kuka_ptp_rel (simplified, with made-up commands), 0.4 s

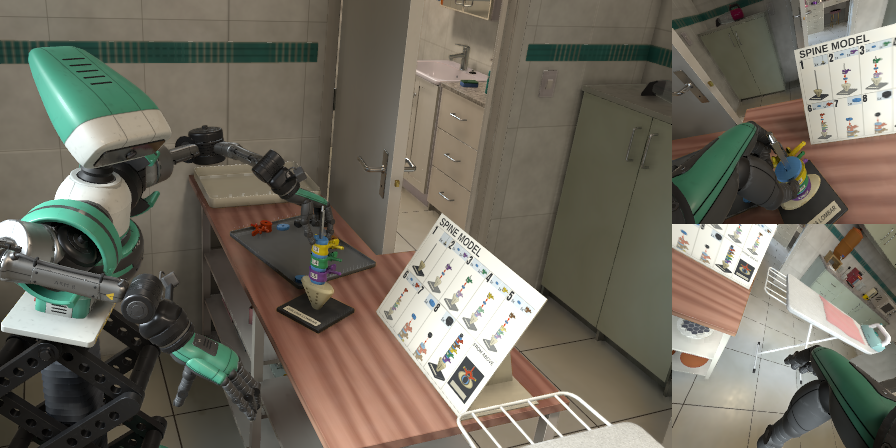R joints 54 133 -49 126 115 -39 2, 370 -456 227, 0 0 -100, 100 0 0, 96, tips 15 -12 123, 21 106 124, 4 106 125, -13 107 122, -28 104 102. L joints 97 63 -79 123 55 -84 104, 535 195 218, 22 -29 -93, -80 -60 0, 20, tips 15 -23 125, 15 -72 126, 7 -44 67, -10 -41 60, -22 -40 54. Torso joints 211. Base. Camera 495 -1348 958, 5 91 -41, 100 -2 7

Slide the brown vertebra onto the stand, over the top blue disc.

R: PTP_REL {A1 -0.06, A2 -0.04, A3 0.04, A4 -0.03, A5 -0.03, A6 0.00, A7 0.04}
L: PTP_REL {A1 -0.02, A2 -0.03, A3 -0.01, A4 -0.05, A5 -0.01, A6 0.02, A7 -0.02}
L: GRIP(28.7)
L: SET_thumb({thumb_x 0.0, thumb_y 3.0, thumb_z 0.0})
L: SET_index({index_x 0.0, index_y -2.3, index_z 0.0})
L: SET_middle({middle_x 0.0, middle_y 0.5, middle_z 6.6})
L: SET_ring({ring_x 0.2, ring_y 0.1, ring_z 4.0})
L: SET_little({little_x -0.8, little_y 0.0, little_z 3.5})
